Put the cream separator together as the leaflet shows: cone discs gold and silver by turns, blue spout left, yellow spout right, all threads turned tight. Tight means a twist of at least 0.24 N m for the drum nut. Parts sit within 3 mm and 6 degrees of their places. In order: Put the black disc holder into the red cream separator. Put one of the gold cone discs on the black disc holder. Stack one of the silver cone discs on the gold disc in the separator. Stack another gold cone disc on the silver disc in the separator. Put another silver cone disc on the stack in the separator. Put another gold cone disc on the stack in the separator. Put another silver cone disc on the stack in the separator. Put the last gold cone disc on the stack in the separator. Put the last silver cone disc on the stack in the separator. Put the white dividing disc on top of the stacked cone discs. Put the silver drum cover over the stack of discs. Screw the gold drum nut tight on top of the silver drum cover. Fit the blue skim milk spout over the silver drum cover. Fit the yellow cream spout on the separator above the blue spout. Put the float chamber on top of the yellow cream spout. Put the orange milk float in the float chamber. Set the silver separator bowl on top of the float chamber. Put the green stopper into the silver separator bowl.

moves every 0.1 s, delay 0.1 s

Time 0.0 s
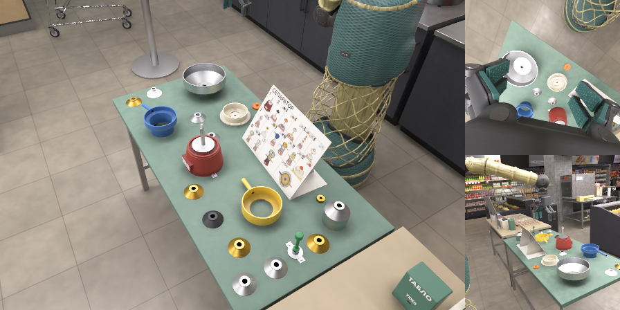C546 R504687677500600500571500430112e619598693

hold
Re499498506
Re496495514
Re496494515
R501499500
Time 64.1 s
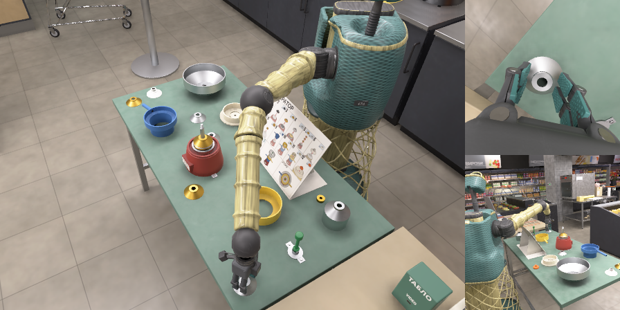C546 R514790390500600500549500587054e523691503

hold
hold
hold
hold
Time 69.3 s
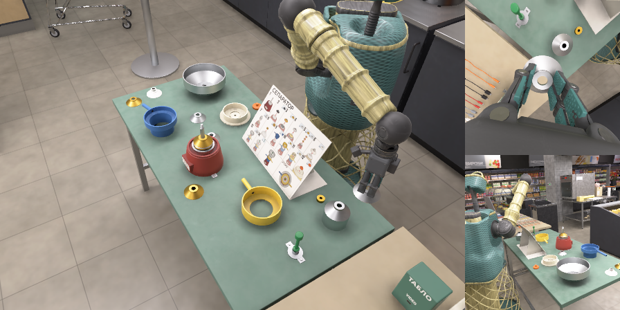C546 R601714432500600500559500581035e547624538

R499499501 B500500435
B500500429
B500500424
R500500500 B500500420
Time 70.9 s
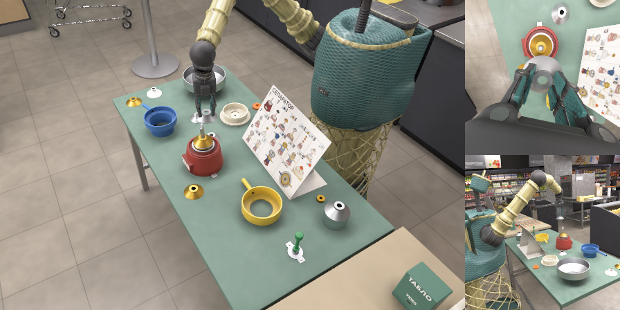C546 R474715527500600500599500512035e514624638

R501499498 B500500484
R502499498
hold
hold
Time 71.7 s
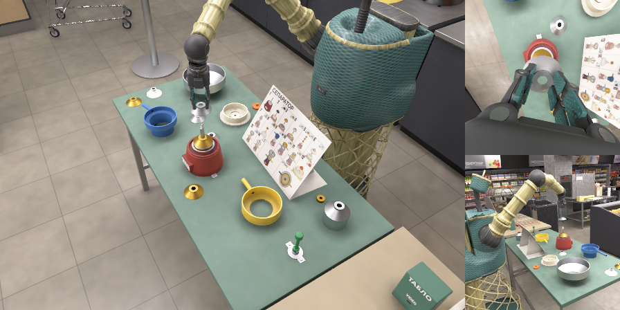C546 R471714533500600500600500509035e515624640

R502521494500494500500
R501535497500493500500
R500532499500494500500
R501519500500496500500
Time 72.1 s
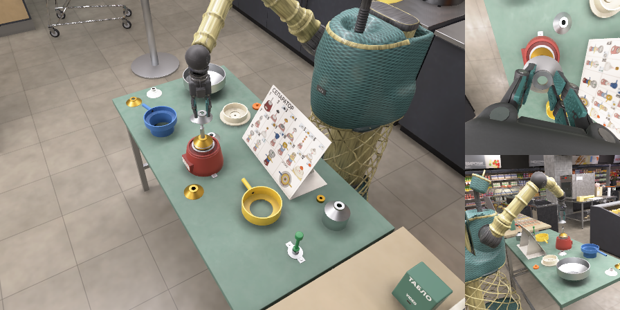C546 R471726531500600500598500518035e511628638

R502509500
R501505500
R499503500
R499503501
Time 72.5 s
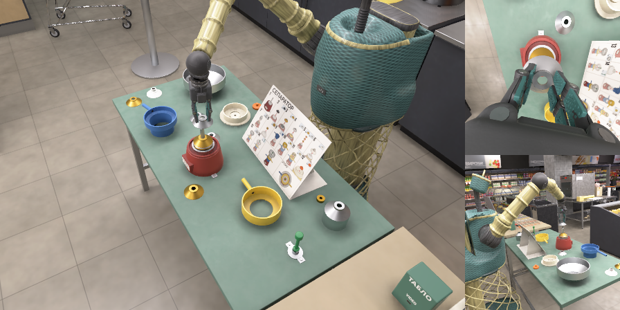C546 R471729531500600500598500519035e511629637

hold
R501501500
hold
hold
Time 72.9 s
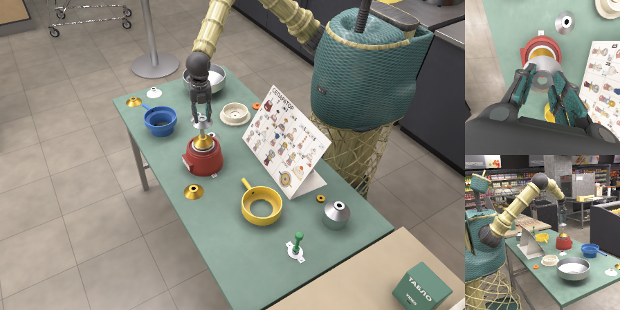C546 R471730532500600500598500519035e510630637

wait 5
R501500500
hold
hold
R500500500
hold
R500501500
R499506502
R497511504e494506503
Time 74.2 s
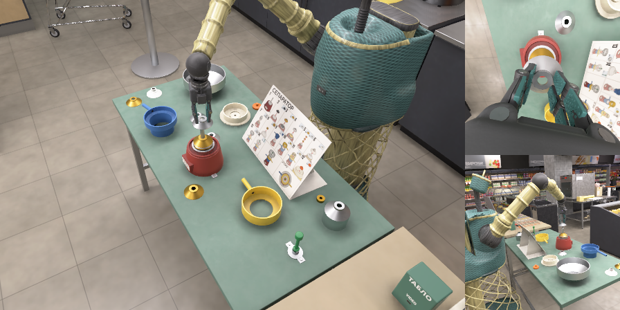C546 R471731532500600500598500519035e510630637

R497514503
R498515502
R500516500
R501517500
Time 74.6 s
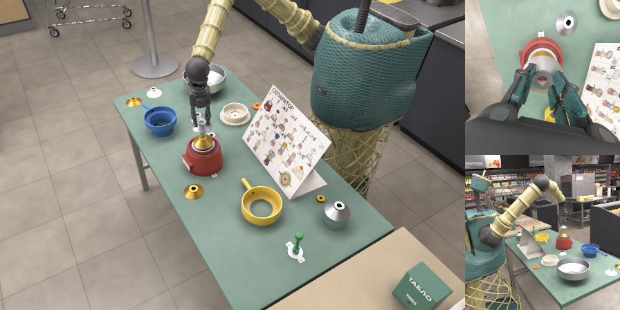C546 R470737533500600500598500519035e508633637

R500520500
R500524500
R500526500
R500526500
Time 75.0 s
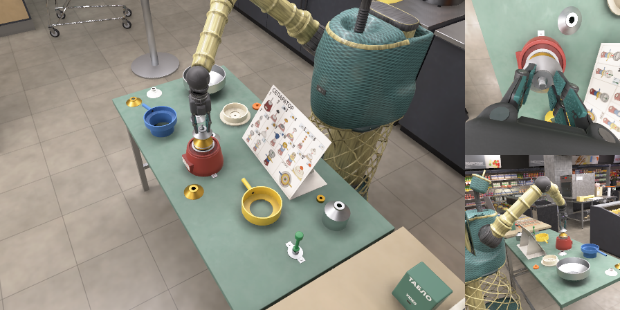C546 R470747533500600500598500519035e506636634

R500521500e493509497
R501516500
R501510500
R500505499
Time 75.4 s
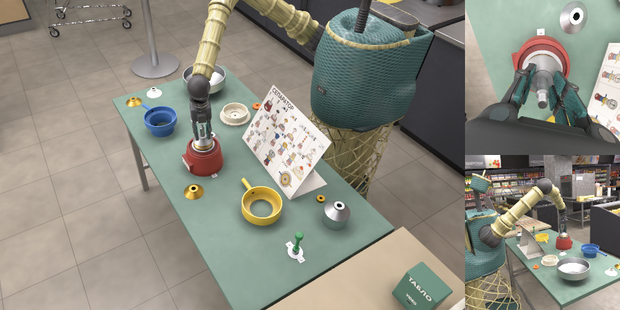C546 R470755533500600500598500519035e504639633

R500502499
hold
R501502499
hold
R500500500
hold
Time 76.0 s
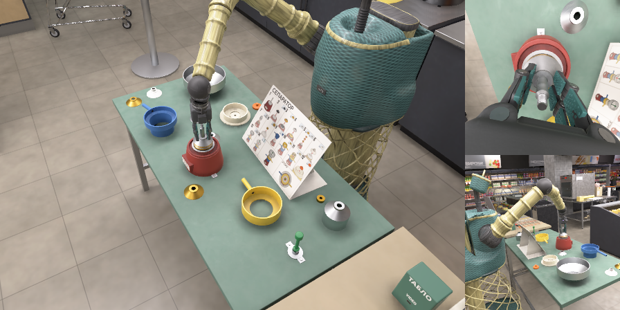C546 R470755533500600500598500519035e504639632

hold
hold
R500500500500500500519
hold
hold
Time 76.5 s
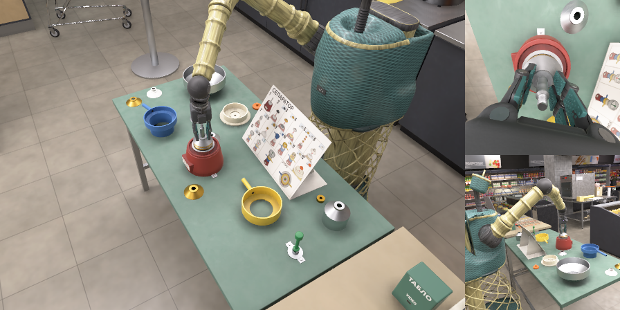C546 R470755533500600500598500519039e504639633

hold
hold
R501492499
R500481499
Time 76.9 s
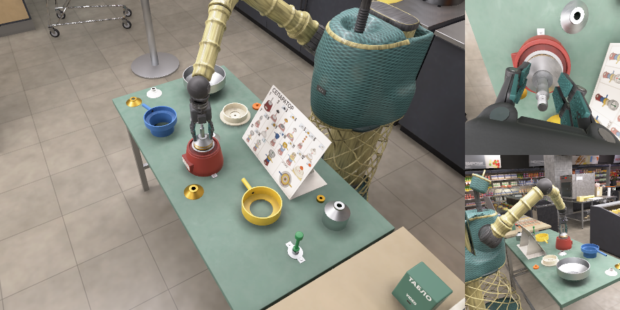C546 R470755533500600500598500519054e504638633

R500466497500499500500
R499456493500497500500
R496457481500495500500
R493467467500493500500e501506481
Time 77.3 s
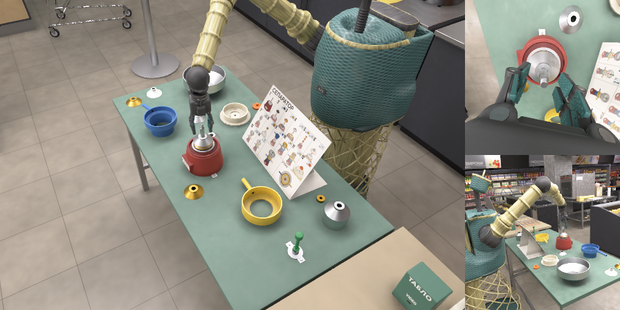C546 R470739531500600500597500522054e508634634

R490488455500493500500
R488508450500493500500
R489524451500492500500
R491532455500492500500
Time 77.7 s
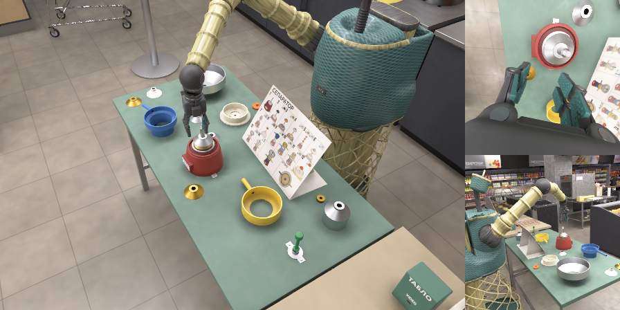C546 R466736512500600500595500533054e506644617

R492540461500493501500
R492545467499493501500e493540466
R494550474499493501500e492539474
R496554481499493501500e492538478
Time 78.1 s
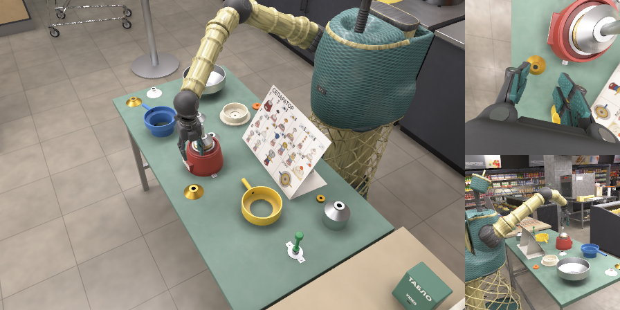C546 R462752496501600500590499543054e504661602

R498554487499493501500
R499553491500494500500
R499542496
R500530499499498501500
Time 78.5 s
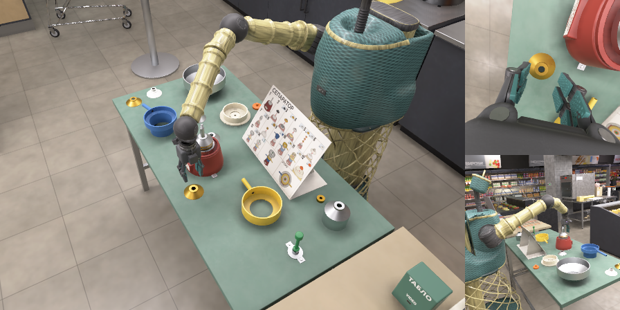C546 R461775491501600501586499551054e501675595

R501515500499499501500
R501507500
hold
R500501500
